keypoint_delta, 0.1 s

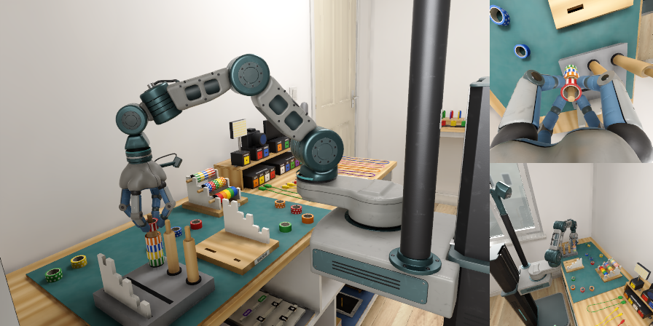R -265 346 790, 1 100 0, -14 0 -99, 35, tips 0 -28 156, 27 0 157, 0 27 157, -27 0 156. Base. Camera 1294, -2 26 97, 100 7 0

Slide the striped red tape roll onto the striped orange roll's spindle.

R500515500498500485502500514t500506498i488500495m500489496r511500496 B500500500
